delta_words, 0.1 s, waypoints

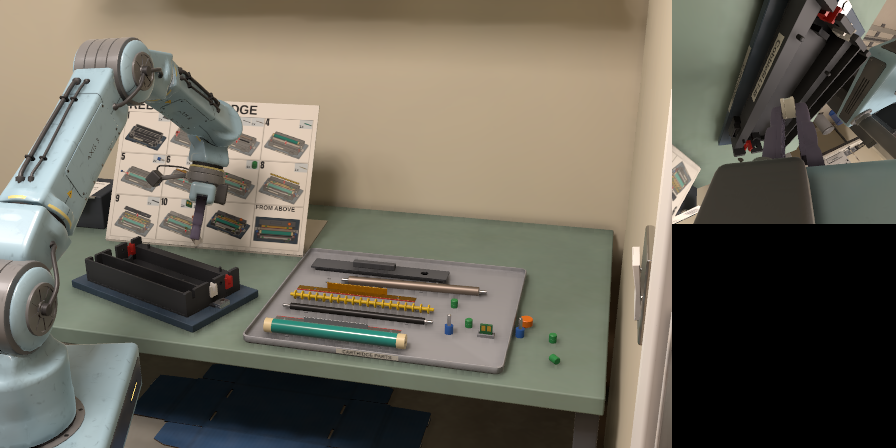R -265 646 1579, -19 90 -40, 15 -38 -91, 12. Base. Camera 1529, -1 37 93, 100 2 0

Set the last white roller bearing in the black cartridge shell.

R left 53 up 2 away 15 ccw 12 tipleft 11 close 4 B500500500
